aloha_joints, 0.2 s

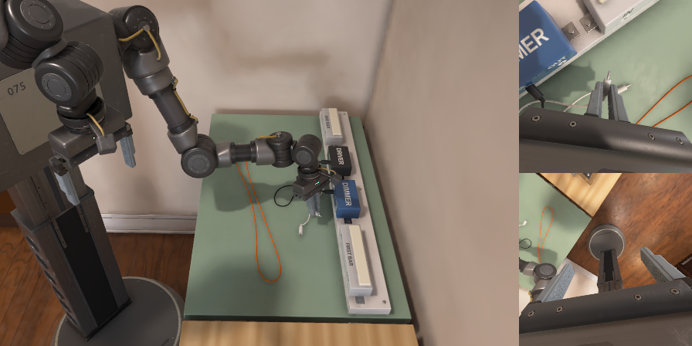R joints 154 6 -126 121 -34 42 -154, 380 -71 548, 0 0 -100, 0 -100 0, 110. L joints 20 3 46 83 -26 -90 -27, 508 487 78, 26 -4 -97, -13 -99 0, 11. Torso joints 937. Base. Camera 943 -348 1107, -44 57 -69, 78 63 2
[0.348, 0.053, 0.805, 1.446, -0.459, -1.574, -0.473, 0.10, 2.692, 0.110, -2.202, 2.117, -0.586, 0.740, -2.689, 1.00, 0.937, 0.000, 0.000, 0.000]

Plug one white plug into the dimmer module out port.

[0.294, 0.079, 0.707, 1.479, -0.298, -1.532, -0.260, 0.00, 2.692, 0.109, -2.201, 2.116, -0.586, 0.740, -2.689, 1.00, 0.937, 0.000, 0.000, 0.000]
